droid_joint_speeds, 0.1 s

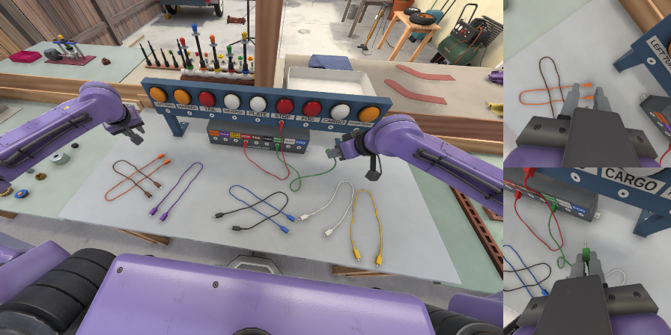R joints 97 72 84 121 -77 -72 41, 518 -226 171, 43 26 -86, 51 -86 0, 12. L joints 141 84 42 111 -84 -94 95, 516 484 192, 39 32 -87, 64 -77 0, 30. Torso joints 740. Base. Head 7 56. Camera 120 9 624, 55 7 -83, 12 -99 0

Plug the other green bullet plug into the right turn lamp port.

[-0.24, 0.04, 0.24, -0.42, -0.16, -0.12, 0.31, 1.00, 0.00, -0.01, 0.00, 0.00, 0.00, 0.01, 0.00, 0.68, 0.000, 0.000, 0.000, 0.00, 0.00, 0.00]
